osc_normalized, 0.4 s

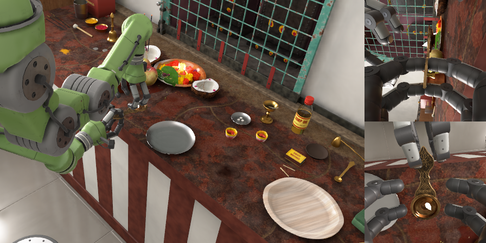R 524 42 99, -12 1 -99, 6 100 0, 48, tips 18 -32 131, 18 32 131, -18 32 131, -18 -32 131. L 495 53 60, 98 16 8, 8 1 -100, 0, tips 18 8 130, 18 -5 130, -18 -5 130, -18 5 129. Camera -97 -704 832, 60 49 -64, 69 -72 10

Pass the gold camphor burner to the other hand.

[-0.001, -0.001, -0.042, 0.000, 0.000, 0.000, 0.25, 0.000, 0.000, 0.000, 0.000, 0.000, 0.000, 0.000, 0.000, 0.000, 0.000, 0.000, 0.000, 0.000, 0.000, 0.000, 0.000, 0.000, 0.000, 1.00, 0.000, 0.000, 0.000, 0.000, 0.000, 0.000, 0.000, 0.000, 0.000, 0.000, 0.000, 0.000]
